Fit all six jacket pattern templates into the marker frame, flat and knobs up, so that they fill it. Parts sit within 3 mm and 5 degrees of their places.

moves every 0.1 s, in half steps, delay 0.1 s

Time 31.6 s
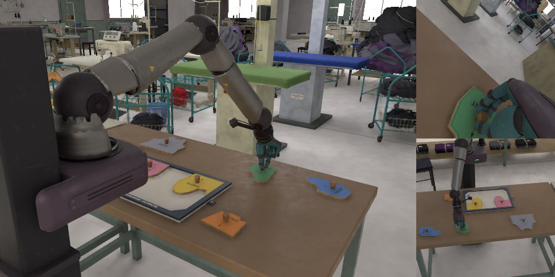C520 R548629551500600500545500589009t515534625i525558626m506558625r490541558l479538554e491513488

R457422491500482500500
R432440486498462501500e483438475
R411468481498446501500e495454472
R402488478498434501500
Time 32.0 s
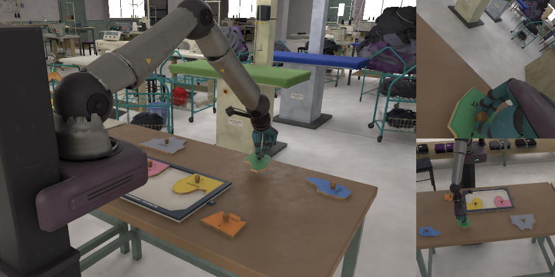C520 R542618550501600500536500593009t515534625i525558626m506558625r490541558l479538554e487502485

R396496480498428501500
R396498480498426501500
R396498480498424501500
R396498480498424501500
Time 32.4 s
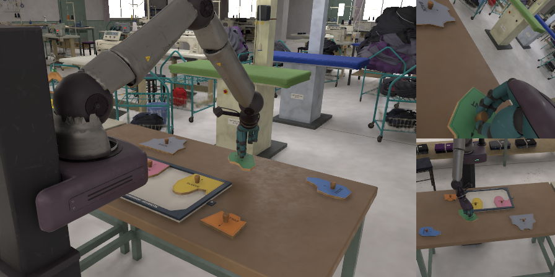C520 R526616547501600499498501600009t515534625i525558626m506558625r490541558l479538554e488497481

R396500480498424501500e487494506
R396500480498424501500e482494513
R396500480498424501500e478496518
R396498480497426499500
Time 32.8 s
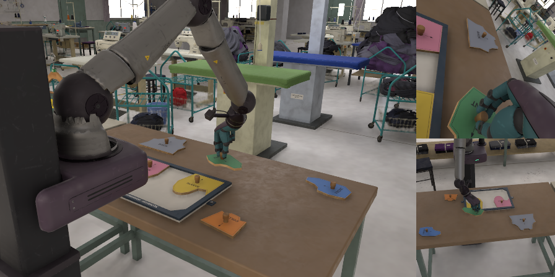C520 R508616544502600498456502590009t515534625i525558626m506558625r490541558l479538554e486495481

R396498480497426499500
R395498478499426498500
R396500480500426500500
R396500480500426500500
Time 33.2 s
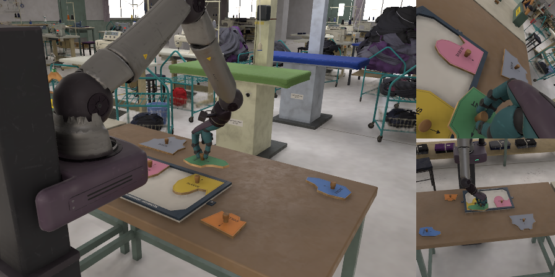C520 R491616541503600498422504563009t515534625i525558626m506558625r490541558l479538554e482494483

R396498480497424499500
R398498478499426498500e451498531
R398498478499426498500
R398498478499426498500
